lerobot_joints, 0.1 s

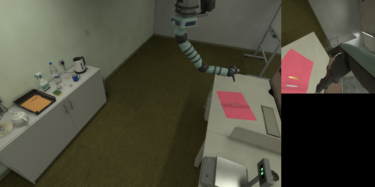R joints 46 39 59 -68 -39 -25, 594 -298 406, 44 -22 -87, 71 67 19, 96, tips 15 -12 123, 26 105 124, 5 106 125, -16 106 122, -40 102 103. Torso joints 546. Base. Camera -945 -1143 1386, 32 69 -65, 91 -42 0
{"j1.pos": 45.8, "j2.pos": 38.8, "j3.pos": 59.1, "j4.pos": -67.5, "j5.pos": -39.1, "j6.pos": -25.0, "grip.pos": 100, "thumb_x.pos": 15.0, "thumb_y.pos": -12.0, "thumb_z.pos": 123.1, "index_x.pos": 25.9, "index_y.pos": 105.4, "index_z.pos": 124.4, "middle_x.pos": 5.0, "middle_y.pos": 106.3, "middle_z.pos": 125.3, "ring_x.pos": -16.1, "ring_y.pos": 106.2, "ring_z.pos": 121.7, "little_x.pos": -39.7, "little_y.pos": 102.0, "little_z.pos": 103.2, "t1.pos": 545.8, "forward.pos": 0.0, "left.pos": 0.0, "turn_left.pos": 0.0}

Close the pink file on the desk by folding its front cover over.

{"j1.pos": 45.8, "j2.pos": 40.5, "j3.pos": 54.8, "j4.pos": -64.6, "j5.pos": -34.7, "j6.pos": -37.5, "grip.pos": 100, "thumb_x.pos": 15.0, "thumb_y.pos": -12.0, "thumb_z.pos": 123.1, "index_x.pos": 25.9, "index_y.pos": 105.4, "index_z.pos": 124.5, "middle_x.pos": 5.0, "middle_y.pos": 106.3, "middle_z.pos": 125.3, "ring_x.pos": -16.1, "ring_y.pos": 106.2, "ring_z.pos": 121.8, "little_x.pos": -39.7, "little_y.pos": 102.0, "little_z.pos": 103.2, "t1.pos": 545.8, "forward.pos": 0.0, "left.pos": 0.1, "turn_left.pos": 0.0}
